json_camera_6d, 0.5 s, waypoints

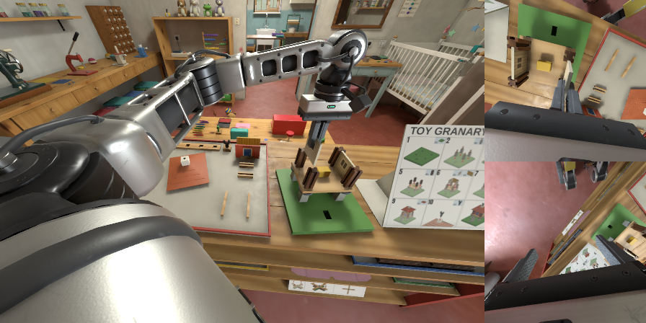R 362 74 59, 0 73 68, -73 -47 50, 110. L 197 -52 442, 1 79 62, -100 3 -3, 5. Base. Head 43 43. Camera 479, 0 -73 -68
{"right": {"position": [0.362, 0.074, 0.059], "rotation": [-0.686, 0.496, -0.533, -0.728, -0.467, 0.502], "gripper": 0.110}, "left": {"position": [0.197, -0.052, 0.442], "rotation": [0.040, 0.617, -0.786, -0.999, 0.029, -0.028], "gripper": 0.005}, "base": [0.000, 0.000, 0.000], "head": [0.756, 0.750]}

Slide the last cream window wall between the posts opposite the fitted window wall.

{"right": {"position": [0.362, 0.074, 0.059], "rotation": [-0.686, 0.496, -0.533, -0.728, -0.467, 0.502], "gripper": 0.110}, "left": {"position": [0.197, -0.047, 0.448], "rotation": [0.040, 0.637, -0.770, -0.999, 0.029, -0.028], "gripper": 0.000}, "base": [0.000, 0.000, 0.000], "head": [0.755, 0.750]}
